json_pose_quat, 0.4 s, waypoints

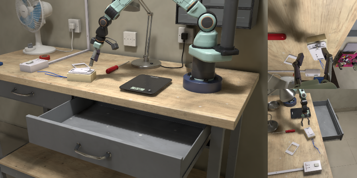R 439 -243 246, 25 -25 -94, 51 86 -9, 54. Camera 658 1141 617, -27 -90 -35, -96 29 0
{"arm": {"position": [0.439, -0.243, 0.246], "rotation": [0.155, 0.253, 0.951, -0.090], "gripper": 0.054}}

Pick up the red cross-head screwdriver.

{"arm": {"position": [0.400, -0.274, 0.231], "rotation": [-0.035, 0.061, 0.988, -0.135], "gripper": 0.056}}
